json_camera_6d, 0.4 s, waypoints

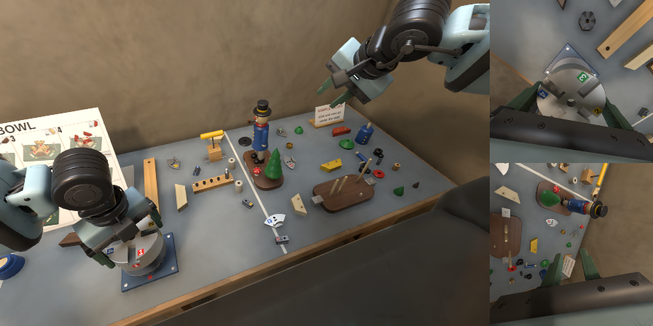R 198 -157 506, -21 18 96, -71 -71 -2, 33. L -237 168 465, 0 70 72, 64 -55 54, 104. Base. Head -20 45. Camera 572, 0 -70 -71
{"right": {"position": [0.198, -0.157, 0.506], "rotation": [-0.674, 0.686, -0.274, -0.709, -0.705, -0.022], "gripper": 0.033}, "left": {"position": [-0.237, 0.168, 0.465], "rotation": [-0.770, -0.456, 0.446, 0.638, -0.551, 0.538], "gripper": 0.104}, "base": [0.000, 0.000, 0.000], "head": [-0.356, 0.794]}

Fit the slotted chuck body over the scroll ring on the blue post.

{"right": {"position": [0.198, -0.157, 0.506], "rotation": [-0.674, 0.686, -0.274, -0.708, -0.706, -0.023], "gripper": 0.033}, "left": {"position": [-0.242, 0.167, 0.470], "rotation": [-0.771, -0.458, 0.443, 0.637, -0.552, 0.538], "gripper": 0.094}, "base": [0.000, 0.000, 0.000], "head": [-0.354, 0.793]}
